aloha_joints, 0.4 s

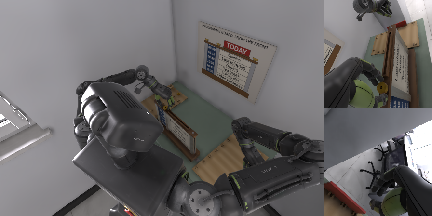R joints 102 45 -129 105 -82 104 -22, 333 -330 140, -38 5 -92, -32 -95 8, 13, tips 15 33 124, 24 61 125, 6 60 125, -10 40 66, -21 39 60. L joints 77 57 -70 111 102 -67 -28, 428 156 254, 0 1 -100, -21 98 1, 25, tips 16 -27 124, 24 -68 125, 6 -67 125, -10 -40 57, -22 -40 51. Torso joints 427. Base. Camera -80 -245 939, 52 44 -73, 53 -84 -12
[1.339, 0.995, -1.226, 1.931, 1.789, -1.177, -0.486, 0.26, 0.016, -0.027, 0.124, 0.024, -0.068, 0.125, 0.006, -0.067, 0.125, -0.010, -0.040, 0.057, -0.022, -0.040, 0.051, 1.783, 0.787, -2.260, 1.836, -1.432, 1.816, -0.391, 0.13, 0.015, 0.033, 0.124, 0.024, 0.061, 0.125, 0.006, 0.060, 0.125, -0.010, 0.040, 0.066, -0.021, 0.039, 0.060, 0.427, 0.000, 0.000, 0.000]

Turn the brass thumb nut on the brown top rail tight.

[1.318, 1.032, -1.219, 2.216, 1.206, -1.210, 0.578, 0.26, 0.016, -0.026, 0.124, 0.024, -0.067, 0.125, 0.006, -0.067, 0.125, -0.010, -0.040, 0.058, -0.021, -0.039, 0.053, 1.778, 0.783, -2.260, 1.830, -1.434, 1.813, -0.394, 0.13, 0.015, 0.033, 0.124, 0.024, 0.061, 0.125, 0.006, 0.061, 0.126, -0.010, 0.040, 0.066, -0.021, 0.039, 0.060, 0.429, 0.000, 0.000, 0.000]
